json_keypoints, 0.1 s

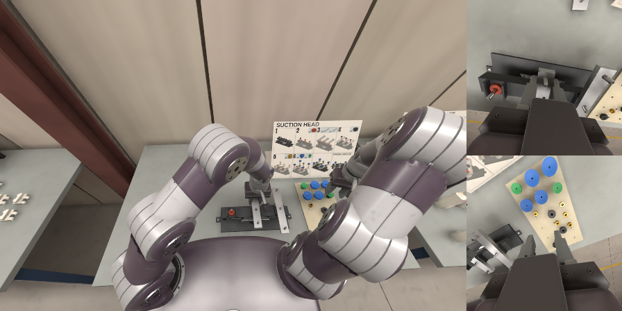R 297 -409 187, 0 0 -100, -29 -96 0, 40. L 316 -112 103, 0 0 -100, 0 -100 0, 29. Base. Camera 18 -6 785, 63 -3 -78, -5 -100 0
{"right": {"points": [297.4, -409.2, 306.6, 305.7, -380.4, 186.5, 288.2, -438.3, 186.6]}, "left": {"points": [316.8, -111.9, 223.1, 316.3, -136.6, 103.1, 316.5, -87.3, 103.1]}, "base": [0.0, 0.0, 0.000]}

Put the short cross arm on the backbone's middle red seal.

{"right": {"points": [297.4, -409.1, 306.5, 305.7, -380.4, 186.4, 288.2, -438.3, 186.6]}, "left": {"points": [316.8, -112.0, 223.2, 316.3, -132.0, 103.2, 316.4, -91.9, 103.2]}}
